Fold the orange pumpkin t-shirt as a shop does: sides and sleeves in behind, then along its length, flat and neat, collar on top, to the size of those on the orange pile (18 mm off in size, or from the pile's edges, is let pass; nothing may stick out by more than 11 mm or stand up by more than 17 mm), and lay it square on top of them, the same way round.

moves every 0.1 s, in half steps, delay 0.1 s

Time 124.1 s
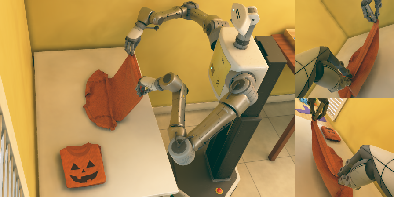C546 R519841660488598482445479419000t517543635i526554636m509555636r489551632e608814740 L536841581482598511584521450000t517456634i527445636m503449635r488450631e578822478

R460426490494506504500t505540479 L459426488504494506500t505463480
R460426490494506506500t505540479 L457426488502492506500t505463480
R457428488494508506500t505540479 L457428488502492506500t505463480
R455430488494508504500t505540479 L455430488504494508500t505464480
R453430488496506504500t505540479 L453430486504494508500t505464480
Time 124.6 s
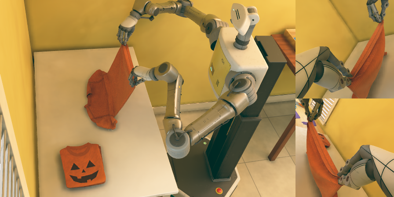C546 R507822658483596478441473424000t517543635i526554636m509555636r489551632e596808737 L524822579476596512586527456000t518455634i527445636m503449635r488450631e572810478

R451430488496506506500t505540479 L453432486502494506500t505464480
R451432488494508506500t505540479 L453432486502494506500t505464480
R451434488494508504500t505540479 L451434488504494508500t505464481
R451436486494506504500t505540479m496486493 L449436486504494508500t505464481e488462504
R449436486494506506500t505540479 L449438486502494508500t505465481
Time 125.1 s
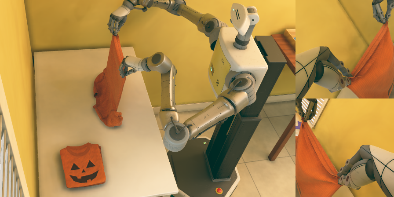C546 R493805655479595475438467429000t517543635i526554636m509555636r489551632e583803732 L511804576470594513586533461000t518455634i527445636m503449635r488450631e569799479

R447438486496506506500t505540479 L447438484502494508500t505465481
R447440486496506506500t505540479 L447440484502494508500t505465481
R445440486496506506500t505540479 L445440484502494508500t505465481
R443442484494504506500t505540479 L443442484502494508500t504465481
R441442484494504506500t505540479 L441444484504496508500t504465481
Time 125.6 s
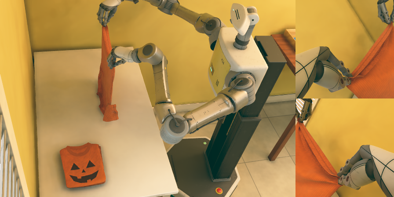C546 R478789652474593472436462433000t517543635i526554636m509555636r489551632e569798724 L496789572464592513586539466000t518454634i527445636m503449635r488450631e565790481

R441444484496506506500t505540479 L441446484504496508500t504465481
R439444484496506508500t505540479 L439446482502494508500t504465481
R441446484496506508500t505540479 L441448482502494508500t504465481
R445454484496506506500t505540479 L445454484502496506500t504465481e487474521
R453462488496506504500t505540479 L453462488502496506500t504466481e489476516
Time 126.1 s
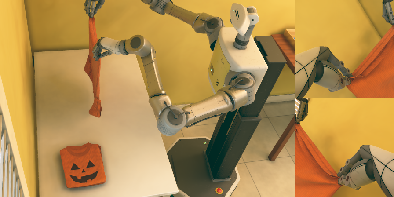C546 R461775648469590469435456437000t517543635i526554636m509555636r489551632e556791712 L479775568458590514585544471000t518454634i527444636m503449635r488450631e562782486

R466472489498504504500t505540479 L466470489t504466481e491484514
R480480493498502504500t505540479 L480482493500498504500t504466481
Rt505540479 L494490496t504466481
Rt505540479 Lt504466481
Rt505540479 Lt504466481
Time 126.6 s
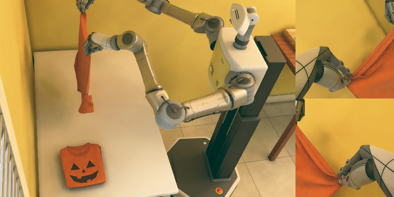C546 R452769646466589468435454440000t517543635i526554636m509555636r489551632e551787706 L470768567456589514585546473000t518453633i528443636m503449635r488450631e560778489

Rt505540479 Lt504466481
Rt505540479 Lt504466481
Rt505540479 Lt504466481
Rt505540479 L504500496t504466481
Rt505540479 Lt504466481
